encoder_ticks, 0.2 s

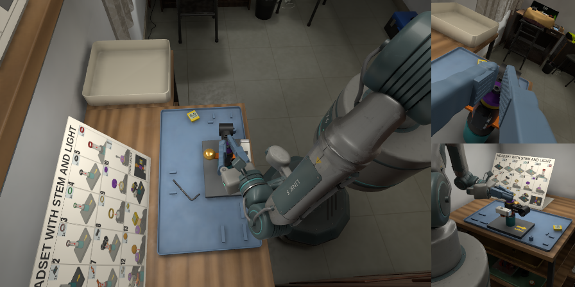R joints -52 55 103 -65 83 -24, 483 217 171, 50 -82 -26, -84 -53 5, 8. Torso joints 263. Camera 464 571 801, 8 -48 -88, -98 -22 3
1454,2670,3226,1304,2995,1780,8,263

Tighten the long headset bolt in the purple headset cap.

1475,2701,3137,1397,3058,1749,5,263
